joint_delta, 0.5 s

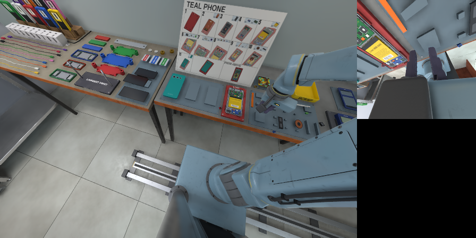R joints 50 3 43 130 -17 56 -2, 376 -45 878, 0 1 -100, -32 -95 -1, 23. Torso joints 342. Base. Camera 0 204 1310, 44 14 -89, 31 -95 0

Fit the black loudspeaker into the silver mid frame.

R588603411386414538580500 B500500500
